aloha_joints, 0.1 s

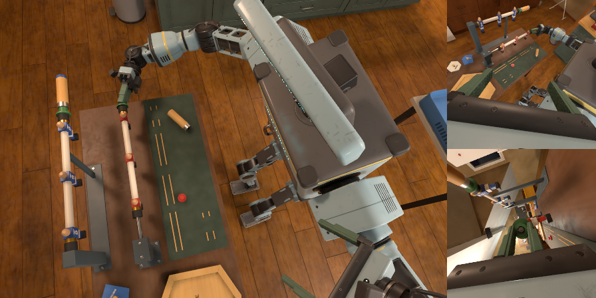R joints 53 55 -41 61 -20 68 -12, 560 -373 131, 44 90 -3, -7 1 -100, 24. L joints 55 101 26 120 -31 84 -2, 253 291 557, 37 -65 -66, -83 -55 8, 110. Torso joints 457. Base. Camera 445 239 1075, -19 -32 -93, -95 31 9
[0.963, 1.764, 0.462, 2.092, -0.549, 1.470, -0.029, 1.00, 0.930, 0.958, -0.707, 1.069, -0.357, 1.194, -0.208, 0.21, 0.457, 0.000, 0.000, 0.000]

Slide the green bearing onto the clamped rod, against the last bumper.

[0.963, 1.764, 0.462, 2.092, -0.550, 1.471, -0.029, 1.00, 0.912, 0.954, -0.708, 1.144, -0.362, 1.122, -0.200, 0.01, 0.457, 0.000, 0.000, 0.000]
